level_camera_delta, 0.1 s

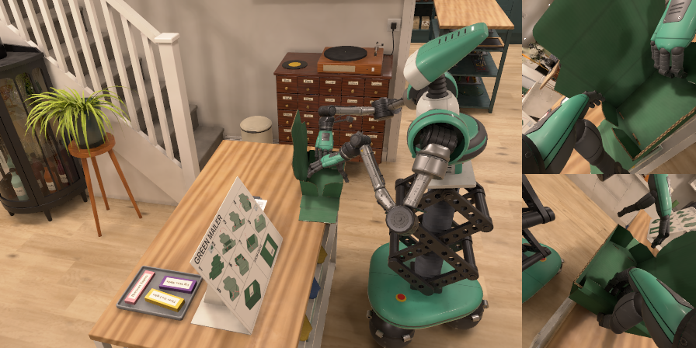R 236 1040 1667, 2 100 8, -20 8 -98, 41, tips 15 19 124, 21 75 125, 4 76 125, -13 72 121, -28 72 109. L 208 985 1449, -8 100 -2, 93 7 -35, 96, tips 15 26 115, 21 -119 115, 4 -120 117, -13 -121 113, -28 -117 92. Base. Camera 1884, -4 55 84, 100 6 0

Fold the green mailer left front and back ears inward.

R500503500500500500485t501510499i500497500m500497500r500500500l500500500 L504502507503480499500t500500500i500501501m500500500r500500500l500500500 B500500500
